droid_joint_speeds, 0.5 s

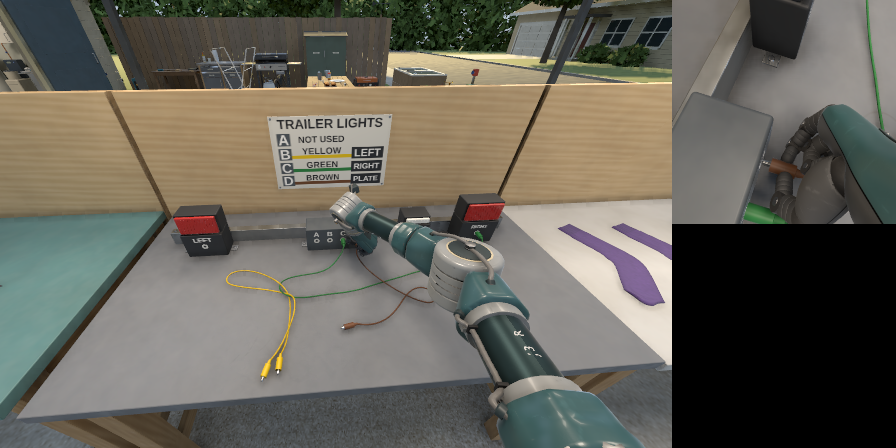R joints 78 14 -89 46 -122 79 -38, 749 -123 34, 39 29 -87, -8 -93 -35, 1, tips 16 35 106, 18 57 108, 7 45 64, -10 43 57, -22 41 52. Torso joints 676. Base. Camera 138 -9 592, 80 -6 -60, -8 -100 0

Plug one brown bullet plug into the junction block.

[0.00, -0.17, 0.01, -0.33, 0.02, -0.04, -0.08, 1.00, 0.001, 0.002, -0.002, 0.000, -0.001, 0.000, 0.000, 0.000, 0.000, 0.000, 0.000, -0.002, 0.000, 0.000, 0.000, 0.000, 0.000, 0.000, 0.000]
